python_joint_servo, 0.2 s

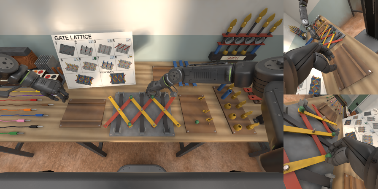R joints 85 33 -117 89 115 -28 -44, 504 -61 41, 0 0 -100, 17 98 0, 9, tips 12 28 104, 20 50 105, 4 50 105, -9 35 47, -18 35 43. L joints 99 81 -114 98 128 -68 -86, 413 362 150, 0 0 -100, 0 100 0, 20, tips 13 -23 104, 20 -56 105, 6 -56 105, -8 -34 56, -18 -33 50. Torso joints 740. Base. Head 0 55. Camera 126 1 600, 57 0 -82, 0 -100 0
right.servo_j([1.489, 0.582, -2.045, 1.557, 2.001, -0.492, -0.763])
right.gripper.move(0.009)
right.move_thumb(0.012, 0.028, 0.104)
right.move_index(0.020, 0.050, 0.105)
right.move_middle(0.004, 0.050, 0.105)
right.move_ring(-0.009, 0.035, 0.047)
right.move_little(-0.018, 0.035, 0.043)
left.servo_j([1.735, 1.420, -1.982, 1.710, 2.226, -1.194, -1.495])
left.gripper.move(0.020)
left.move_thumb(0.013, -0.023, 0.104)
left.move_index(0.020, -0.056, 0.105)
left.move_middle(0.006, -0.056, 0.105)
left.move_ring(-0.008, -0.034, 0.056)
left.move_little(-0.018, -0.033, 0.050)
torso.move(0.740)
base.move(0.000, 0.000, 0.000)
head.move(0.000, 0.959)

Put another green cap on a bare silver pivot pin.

right.servo_j([1.479, 0.580, -2.043, 1.549, 2.000, -0.490, -0.770])
right.gripper.move(0.000)
right.move_thumb(0.012, 0.027, 0.104)
right.move_index(0.020, 0.049, 0.105)
right.move_middle(0.004, 0.049, 0.105)
right.move_ring(-0.009, 0.036, 0.047)
left.move_little(-0.017, -0.033, 0.050)
